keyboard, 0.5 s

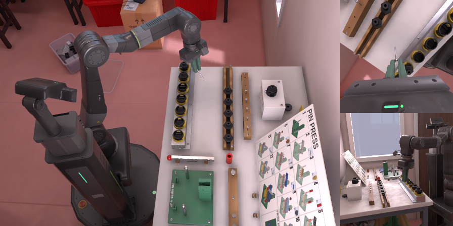R 1 1043 934, 9 99 -11, -79 0 -61, 9. Base. Camera 1155, -9 82 56, 99 11 0

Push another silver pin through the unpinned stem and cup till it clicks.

> a89 w15 k13 q27 l18 x8
